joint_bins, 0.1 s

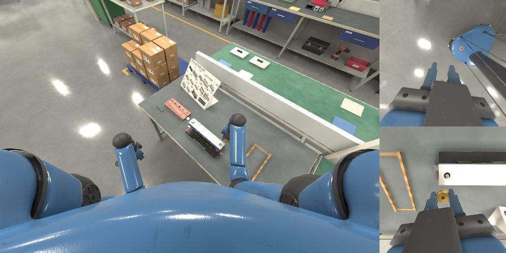R joints 4 2 108 0 -110 -150, 438 -241 171, 0 -1 -100, 56 83 -1, 31. L joints 20 -14 125 0 -111 -57, 324 304 179, 0 0 -100, -60 -80 0, 30. Torso joints 839. Base. Head 0 60. Camera 97 0 928, 50 0 -87, 0 -100 0

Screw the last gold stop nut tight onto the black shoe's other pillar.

122 125 132 129 127 110 0 128 128 128 128 128 128 80 128 128 128 128 128 128
